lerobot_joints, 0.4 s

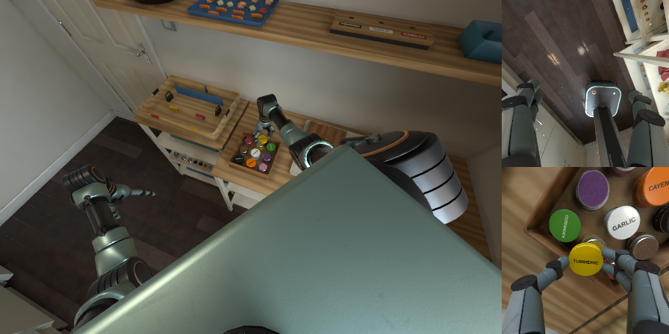R joints 29 21 53 19 -84 -91, 544 -431 946, 0 1 -100, 20 98 1, 46, tips 0 -32 146, 12 31 146, -12 31 147. L joints 24 0 78 0 -101 90, 545 238 1006, 0 0 -100, 0 -100 0, 126, tips 0 75 145, 12 -74 147, -12 -74 147. Torso joints 941. Base. Camera 108 -38 1684, 39 -28 -88, -58 -82 0
{"right_j1.pos": 28.7, "right_j2.pos": 21.4, "right_j3.pos": 53.3, "right_j4.pos": 19.3, "right_j5.pos": -84.1, "right_j6.pos": -90.9, "right_grip.pos": 37, "right_thumb_x.pos": 0.0, "right_thumb_y.pos": -32.1, "right_thumb_z.pos": 145.5, "right_index_x.pos": 11.5, "right_index_y.pos": 31.2, "right_index_z.pos": 146.2, "right_middle_x.pos": -11.5, "right_middle_y.pos": 31.5, "right_middle_z.pos": 146.6, "left_j1.pos": 23.7, "left_j2.pos": 0.0, "left_j3.pos": 77.7, "left_j4.pos": -0.1, "left_j5.pos": -101.4, "left_j6.pos": 90.0, "left_grip.pos": 100, "left_thumb_x.pos": 0.0, "left_thumb_y.pos": 75.1, "left_thumb_z.pos": 145.4, "left_index_x.pos": 11.5, "left_index_y.pos": -74.1, "left_index_z.pos": 146.5, "left_middle_x.pos": -11.5, "left_middle_y.pos": -74.1, "left_middle_z.pos": 146.5, "t1.pos": 941.1, "forward.pos": 0.0, "left.pos": 0.0, "turn_left.pos": 0.0}

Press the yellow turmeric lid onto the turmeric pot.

{"right_j1.pos": 33.0, "right_j2.pos": 18.9, "right_j3.pos": 47.7, "right_j4.pos": 16.3, "right_j5.pos": -82.1, "right_j6.pos": -91.0, "right_grip.pos": 25, "right_thumb_x.pos": 0.0, "right_thumb_y.pos": -25.4, "right_thumb_z.pos": 144.4, "right_index_x.pos": 11.5, "right_index_y.pos": 27.0, "right_index_z.pos": 145.6, "right_middle_x.pos": -11.5, "right_middle_y.pos": 25.1, "right_middle_z.pos": 145.6, "left_j1.pos": 23.6, "left_j2.pos": 0.0, "left_j3.pos": 77.9, "left_j4.pos": -0.1, "left_j5.pos": -101.5, "left_j6.pos": 90.0, "left_grip.pos": 100, "left_thumb_x.pos": 0.0, "left_thumb_y.pos": 75.2, "left_thumb_z.pos": 145.4, "left_index_x.pos": 11.5, "left_index_y.pos": -74.1, "left_index_z.pos": 146.5, "left_middle_x.pos": -11.5, "left_middle_y.pos": -74.1, "left_middle_z.pos": 146.5, "t1.pos": 941.1, "forward.pos": 0.2, "left.pos": 0.0, "turn_left.pos": 0.0}
